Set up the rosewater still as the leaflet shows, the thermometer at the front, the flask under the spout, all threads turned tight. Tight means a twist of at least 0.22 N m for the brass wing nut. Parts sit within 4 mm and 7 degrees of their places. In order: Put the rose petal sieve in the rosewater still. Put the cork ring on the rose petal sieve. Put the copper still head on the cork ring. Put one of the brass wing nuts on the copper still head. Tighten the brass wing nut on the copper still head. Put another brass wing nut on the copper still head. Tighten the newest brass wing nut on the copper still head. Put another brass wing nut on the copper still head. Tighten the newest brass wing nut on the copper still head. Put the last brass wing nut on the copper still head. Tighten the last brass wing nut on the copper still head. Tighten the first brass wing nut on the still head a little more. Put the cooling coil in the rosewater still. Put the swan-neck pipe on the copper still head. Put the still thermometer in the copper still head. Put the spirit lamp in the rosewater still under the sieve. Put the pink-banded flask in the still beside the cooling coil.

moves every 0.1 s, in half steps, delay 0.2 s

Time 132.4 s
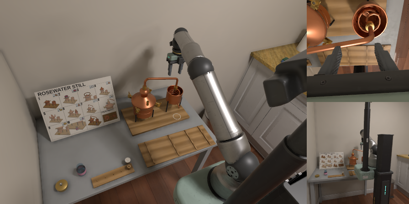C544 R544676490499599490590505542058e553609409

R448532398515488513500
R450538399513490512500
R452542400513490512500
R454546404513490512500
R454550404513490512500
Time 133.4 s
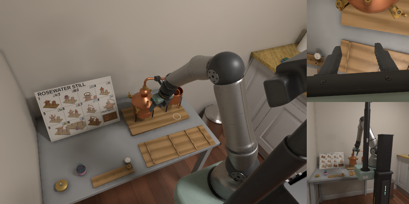C544 R516698435474595515577511563058e556579368

R481526461506496505500
R487516478503498502500
R488514479503498502500e505502511
R490514480503498502500e510502517
R490516480503498502500e522504534
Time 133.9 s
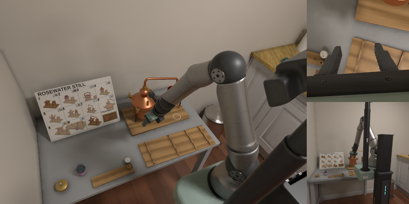C544 R509708421468592521574510567058e557578369

R490518480503498502500e540508557
R491518479503498502500e553514573
R486520472505496504500e555526587
R473530456508494506500e536542593
R464540444511494508500
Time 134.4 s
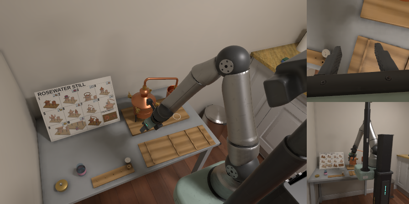C544 R506713415467591524572508569058e565580381

R457552434513492509500
R451562425515492511500
R451570422516492509500e419610570
R451576427517490510500e403620548
R459572448516492509500e408608524
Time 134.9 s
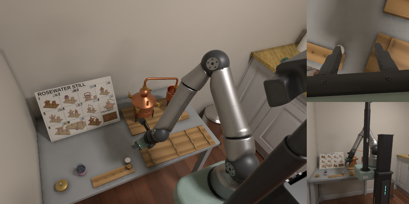C544 R494729396457584533566504575058e557604408

R469560468511496505500
R483540485506498502500
R492516497
hold
hold
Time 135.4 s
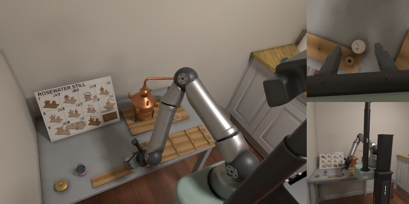C544 R486743387452579539563500578058e542623411

R500504500
R495520506
R489536512
R486538512
R490534510
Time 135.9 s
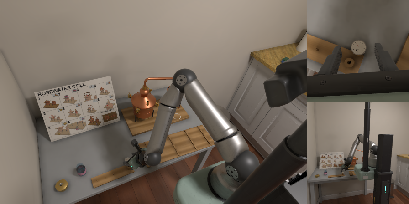C544 R485746388452579539563500578058e541625411

R494520505
hold
hold
hold
R500500500500500500460
R500500500500500500460
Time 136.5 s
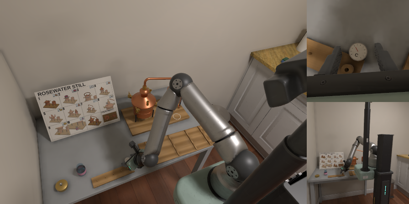C544 R483751390452579539563500578058e539632413

R500500500500500500460
R500500500500500500469
R500496500
R500478500
R502458501
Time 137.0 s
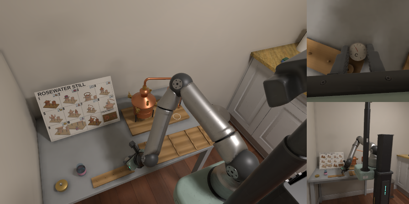C544 R483752390452579539563500578031e539632413

R502444507
R504436515
R513426539
R522416565
R528416580
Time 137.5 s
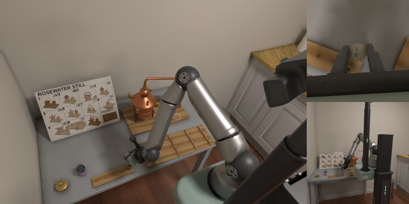C544 R484740392452579539563500578030e544620411

R527420584
R530424588
R530428594
R532432595500502500500
R532434595
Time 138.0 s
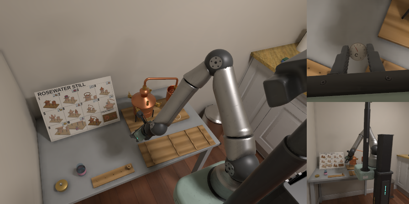C544 R491717413452579538563500578030e568595404

R532436598
R533440601
R534446602
R532456598
R527480582
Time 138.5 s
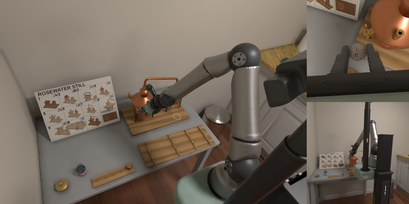C544 R501699441452579539563500577030e580583392

R518502557
R510508530
hold
R500500500
hold
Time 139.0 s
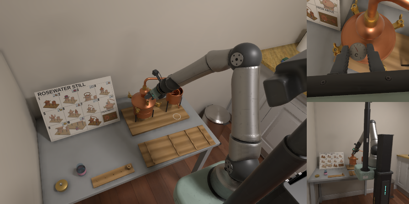C544 R507694459452579539563500577030e580583392

R498502499
R498514499
R497526500
R499526502
R499520502
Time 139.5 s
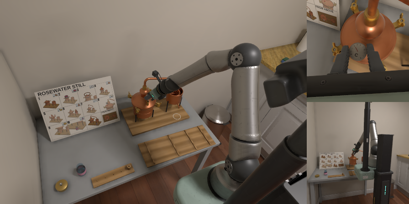C544 R507696459452579539563500577030e580584394

R500516500
R500514500
R500516500
R500514500
R500508500
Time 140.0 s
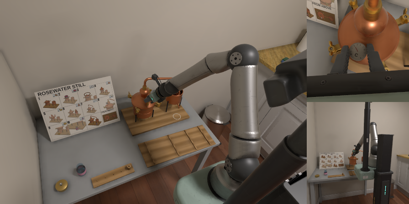C544 R507702460452579539563500577030e582588399

hold
hold
R501502498500500500540
R501502498500500500540
R500502500500502500535
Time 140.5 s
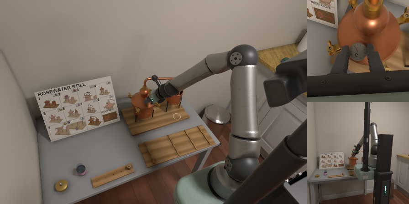C544 R507703460452579539563500577032e583589401

hold
hold
hold
R502488497
R509470491
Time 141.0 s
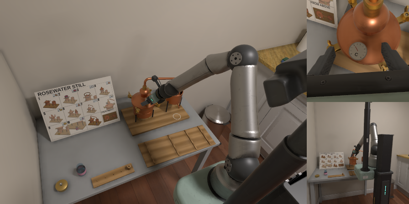C544 R507703460453579540564500577082e584589402

R507460480499502502500
R492462470502510504500
R469480450504520508500e488482472
R449502428507530510500e473498493
R435518413509532511500e456514510
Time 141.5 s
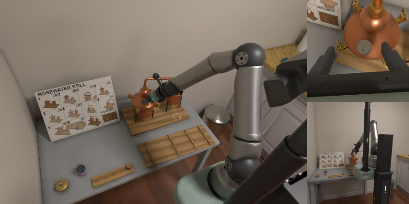C544 R506695454453577543569501573082e584584394

R431526408509530509500e437526518
R431530408509524509500e421536519
R431534408511518508500
R430534409511512508500
R430536409510508507500
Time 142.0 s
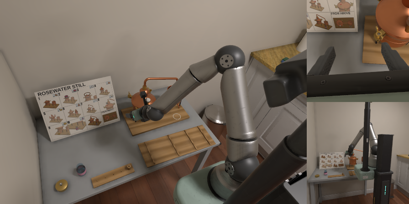C544 R488701430460569560585503553082e570588396

R430538409511504505500
R427538410512498507500
R427540410512492507500
R427540410511488505500
R424542407510484507500
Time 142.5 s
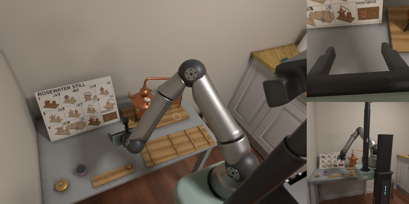C544 R468712404458559569587504550082e541604396

R423542409510478507500
R422544411510472507500
R422544411511468508500
R422546411511466508500
R420548409509462509500
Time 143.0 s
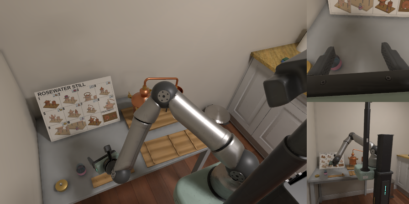C544 R446724379441549564574503567082e519622385

R418552413509456509500
R414554417510452510500
R422552433507458510500
R439546458504468508500
R461530479502480504500
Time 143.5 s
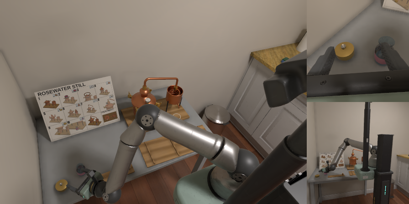C544 R423738355416537540544500590082e506641374

R484512495
R496502502
hold
hold
hold
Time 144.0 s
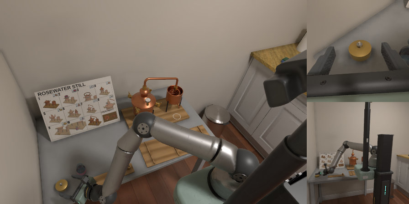C544 R416743350411535531533500595082e503649371

R485514507502500501500
R471532513
R467538515
R469532512e494534488
R471530509e493532485
R477528508
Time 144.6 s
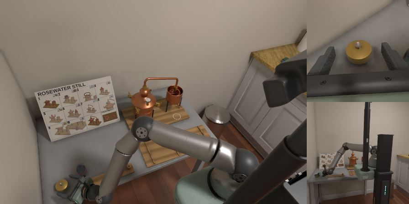C544 R411749353411534531533500594082e502656371

R487514508
R496506502
hold
hold
R500500500500500500460
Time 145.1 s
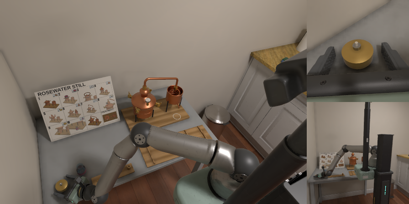C544 R406754355411534531533500595082e502662369

R500500500500500500460
R500500500500500500460
R500500500500500500460
R500496500500500500490
R500478500500500500490
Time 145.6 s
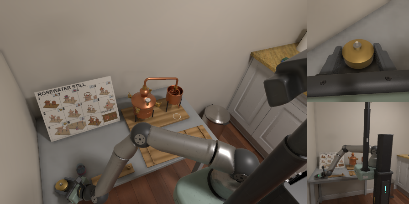C544 R406754355411534531533500595055e502662369

R500454500500500500490
R506434505500498500500
R518422513500494500500
R540418530500486500500e533408549
R561424545500482500500e548404563
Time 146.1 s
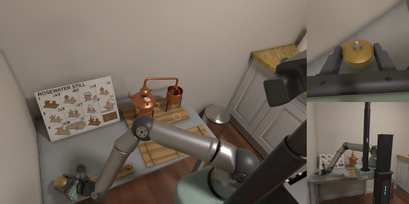C544 R407743355411534530531500595055e503654371

R579440558499480502500e559418572
R590460566499482502500
R594478571500486500500
R596488572500490500500e573474583
R596496575500494500500e580488588
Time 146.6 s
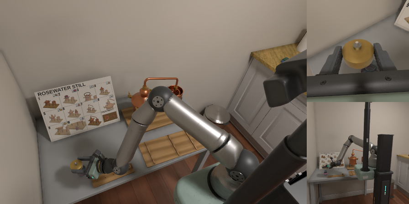C544 R427727370407534515516500599055e516631389

R598502576e576494575
R597506578500506500500e568494557
R595510580500512500500e560496546
R594514581500518500500e553502539
R593518583499522502500e550508539
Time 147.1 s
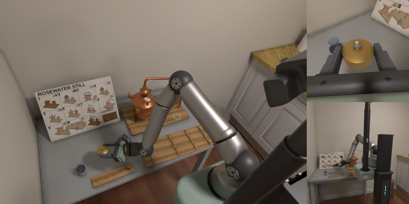C544 R454727391407534515515500599055e537626409

R595520584500528500500e548514535
R595522587500534500500e545520533
R594524588502540501500e539526531
R594528588500546500500e541534535
R593530590500550500500e561550545
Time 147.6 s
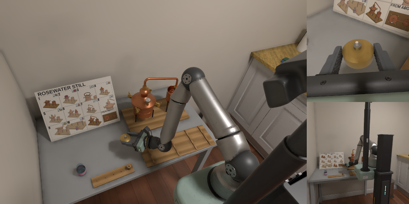C544 R481732414414534538541500591055e551628419

R592532592500554500500
R587536591500558500500
R576536585501558498500
R556534573501546498500
R531528555500532500500
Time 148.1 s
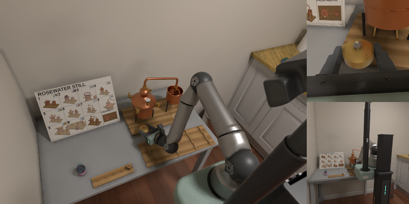C544 R506741439444534575580500560055e565640429

R510514530500516500500
R503504510
hold
hold
R490506517502500501500e490502497
R481514533
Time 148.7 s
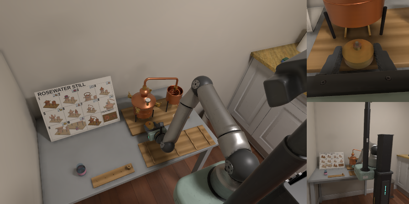C544 R513746449460534585590500543055e568647432

R479516539
R482514539
R481508536
R482502534
R484500535
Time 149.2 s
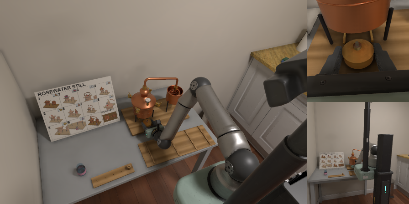C544 R509749458460534585591500542055e567649432

R484500535
R484500533
R485498531
R488500531
R488502526
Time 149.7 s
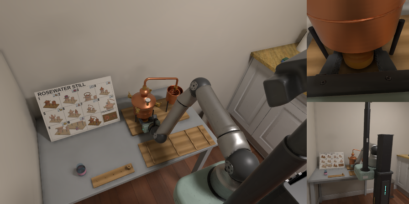C544 R504750468460534585591500543055e567650432

R493502512
hold
R500500500
hold
R500500500500500500517
hold
